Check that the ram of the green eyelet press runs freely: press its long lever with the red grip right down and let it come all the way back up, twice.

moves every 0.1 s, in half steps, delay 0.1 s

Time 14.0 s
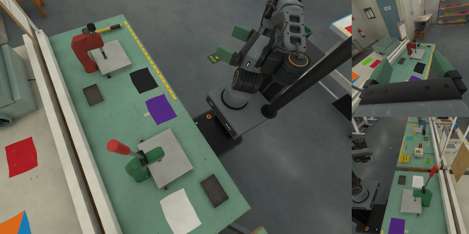C566 R537588356419507559559498581094e599594408

hold
R490502492500496498500
R478506478499490494500
R462510460498482490500
R450514448499476486500
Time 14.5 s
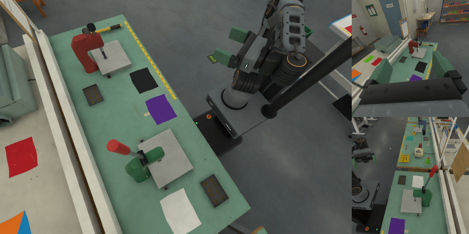C566 R532589352416510553553496585094e600593405

R440516440499472484500
R435516435497470484500
R434516431497468482500
R434518431499468482500
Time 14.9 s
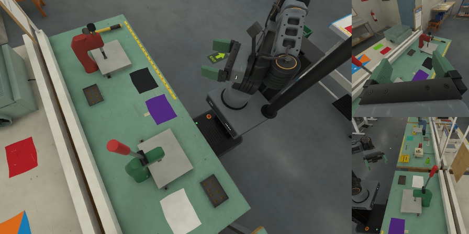C566 R519592339409521535533492594094e601590397

R434518431497468482500
R434518431497468482500
R436516430497466482500
R436516430497466484500
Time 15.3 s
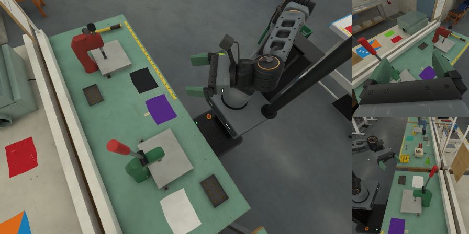C566 R503596322407535510507490599094e599587387

R436518430497468484500
R436518430499468482500
R438516430499466482500
R439516432497466482486
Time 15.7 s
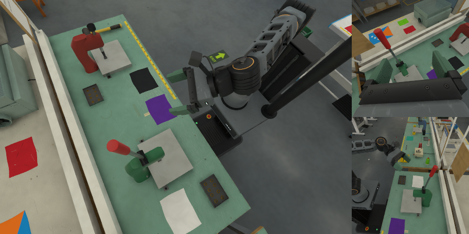C566 R490600308412547489483492598094e592586376

R439516432497468482500
R439516432497468484500
R443516435497470484500
R451512442497472486500
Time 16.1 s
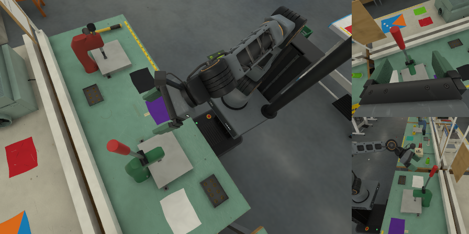C566 R479603295422555472464496593083e580587365

R458510451498476488500
R466508461498482490500
R479506475497488494500
R492502489498494498500
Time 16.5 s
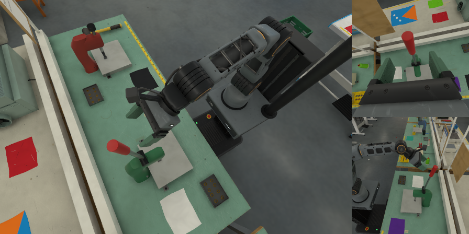C566 R471605287430560461451500587080e571589358

hold
hold
R496502499500500500492
R480508490
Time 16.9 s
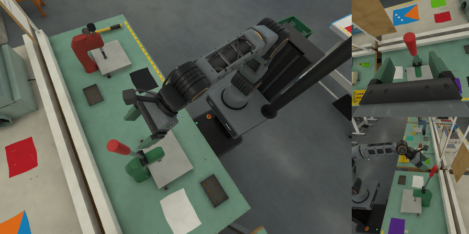C566 R471605287431560460451500587080e571590358

R459516477500500500483
R439526465
R430530460500500500481
R437526467
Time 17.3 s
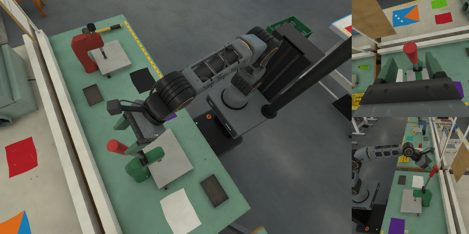C566 R460609280431560461451500587057e560595350

R451520475500500500496
R470510483
R484506491500500502460
R491502496498500502460
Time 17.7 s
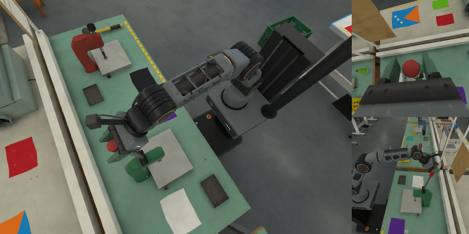C566 R452612276431561461451500587044e553601345

R496502499498500500460
R498500498500500500464
hold
hold
R514498508
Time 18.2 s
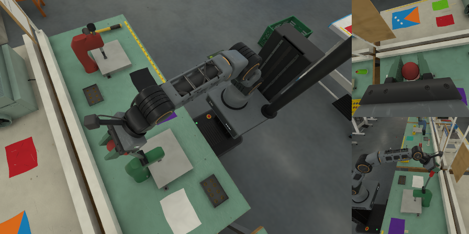C566 R451612277431560461451500587033e552602345

R530498521502500498500
R556498536503500493500
R574500547504500491500
R587506555506500491500
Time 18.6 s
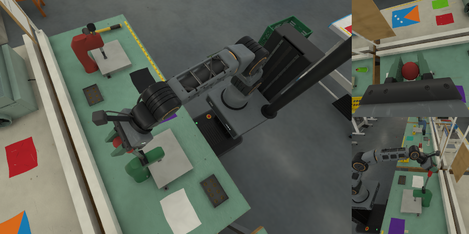C566 R459612281432562461450500587034e562594352

R594514560506502491500
R597522561506502491500
R597530561506500489500
R595540562506500489500
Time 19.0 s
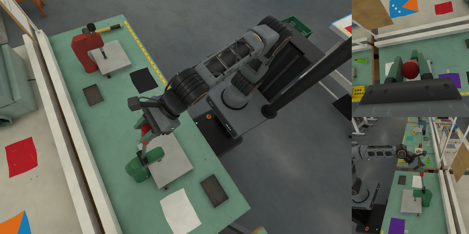C566 R482616293436568464450500587034e579587365

R591546561506500489500
R586554559506502489500
R582562558506502489500
R580570556506500489500
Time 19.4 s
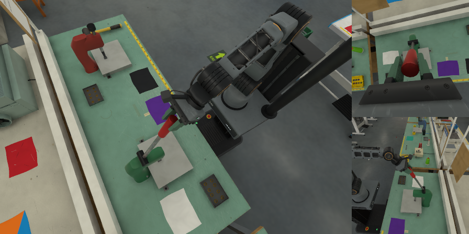C566 R498625303440572466451500587034e593586377

R575576553506500489500
R569582552506500491500
R564588551506500491500
R553586545506500491500
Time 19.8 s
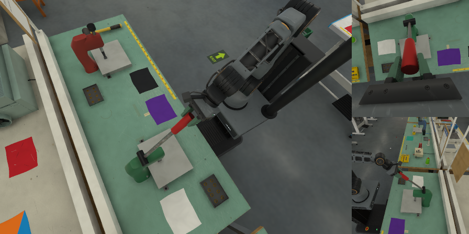C566 R516644312445577469450500587034e602588386

R542576539504500491500
R528558531504500491500
R517538525
R506520519
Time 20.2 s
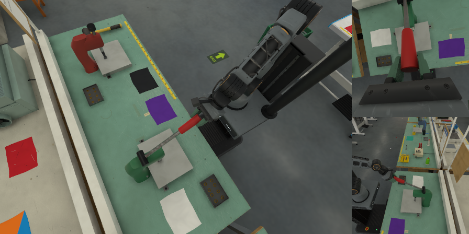C566 R523656316448580470450500587034e604588388

hold
hold
R495492505500502500500
R489474496
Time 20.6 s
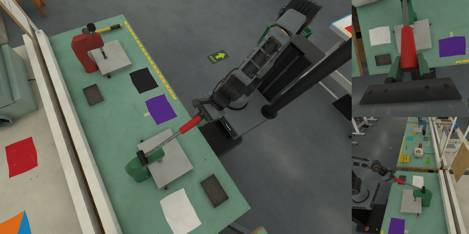C566 R522654316448580470450500587034e604588388

R473448487499502504500
R462432481495500507500
R448422473495500507500
R437418465493500507500
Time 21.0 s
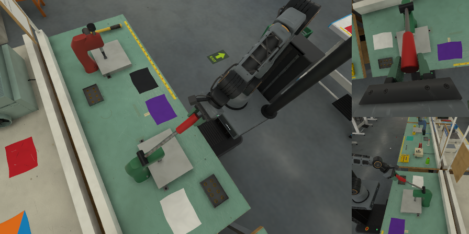C566 R515642312446578469451500587034e601587385

R430420460494500509500
R425426457494500509500
R418432454494500509500
R414438453494500509500
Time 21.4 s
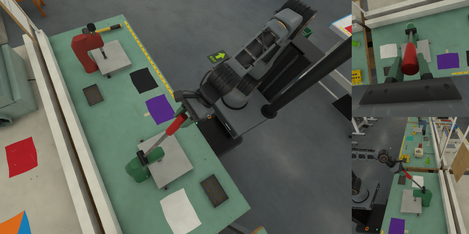C566 R499626303441574466451500587034e592586375

R412448451494500511500
R407454450494500511500
R403462449494500509500
R401470447494500509500
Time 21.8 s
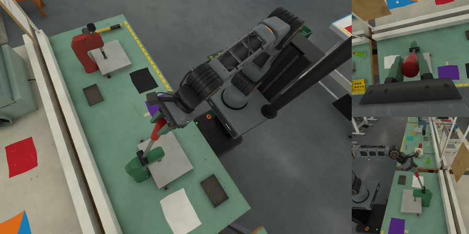C566 R480615292437568464451500587034e577587363

R401478447494500511500
R401486447494500511500
R409494450496500509500
R421500458495500507500
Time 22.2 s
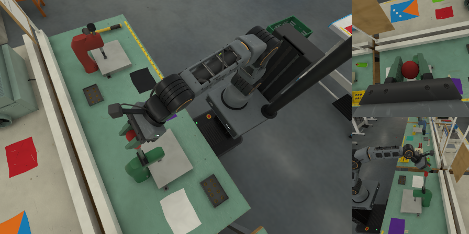C566 R460612281433563462451500587034e560596350

R442502470495500507500
R465502484
R485500495
R496500501
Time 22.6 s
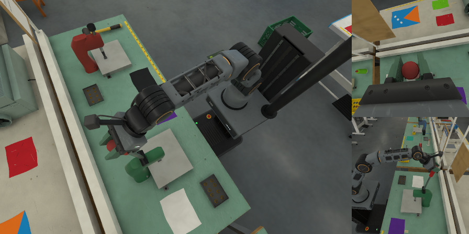C566 R452613277431561461451500587034e552602345

R510498508500500500500
R528496517502500498500
R555496533503500495500
R575498545503500493500
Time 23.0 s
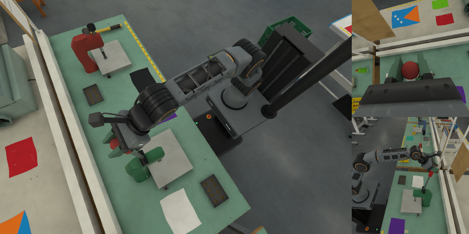C566 R457612280431562461451500587034e558597349

R589506553504500491500
R596512555506500491500
R598522557506500489500
R598530557506500489500
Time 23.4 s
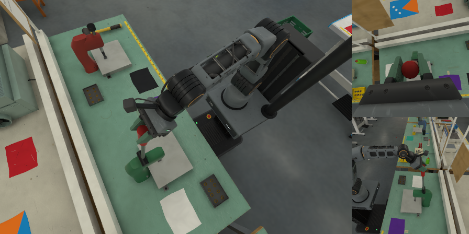C566 R479615292436567463450500587034e575588362

R594538556506502489500
R591546554506502491500
R589554551506500491500
R584560549506500489500
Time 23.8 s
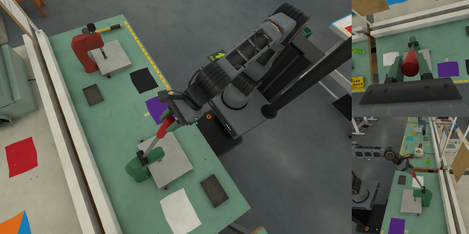C566 R499625303440572466451500587034e590586374

R580568546506500489500
R577574545506500491500
R571582542506500491500
R564584537506500489500
